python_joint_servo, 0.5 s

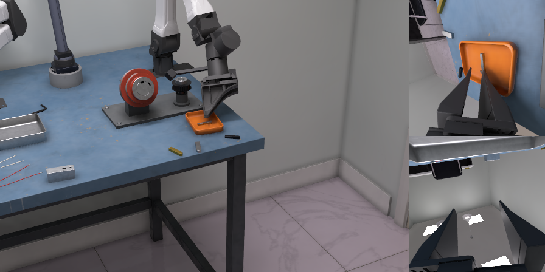R joints -46 -75 169 16 30 -20, 273 -318 117, 95 27 -17, -28 96 -5, 75. L joints -9 4 137 -3 71 61, 441 266 34, 67 -22 -71, -61 37 -70, 19. Camera 1924 -452 867, -79 38 -48, 44 90 -1
right.servo_j([-0.795, -1.301, 2.952, 0.275, 0.527, -0.358])
right.gripper.move(0.075)
left.servo_j([-0.152, 0.075, 2.392, -0.053, 1.241, 1.062])
left.gripper.move(0.019)

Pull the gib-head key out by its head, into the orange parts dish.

left.servo_j([-0.178, -0.037, 2.325, 0.152, 1.221, 1.044])
left.gripper.move(0.057)
